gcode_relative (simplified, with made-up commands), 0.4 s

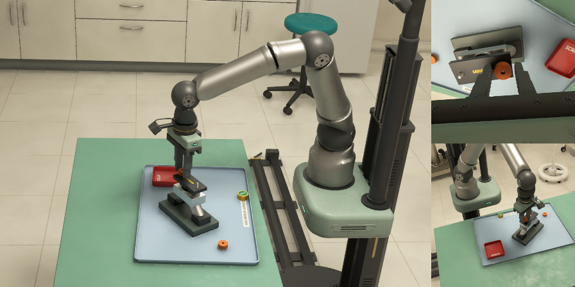R 523 204 143, 0 0 -100, 44 -90 0, 35. Camera 662 1833 1106, -12 -87 -47, -99 10 6

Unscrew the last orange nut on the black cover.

G91 G1 X0.0 Y-0.1 Z0.0 A0.1 B0.0 C-7.5 S34.6
